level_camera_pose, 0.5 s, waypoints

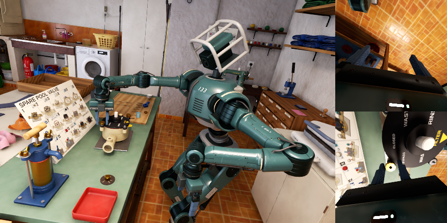R -276 486 932, 1 100 0, 98 -1 19, 34. L 141 584 572, 0 100 0, 27 0 -96, 110. Base. Camera 1437, 5 38 92, 99 -12 0
R431621483501600500598499519034 L535646393500600500527500404110 B500500500

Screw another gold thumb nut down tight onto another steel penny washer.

R431608484501600500598499521034
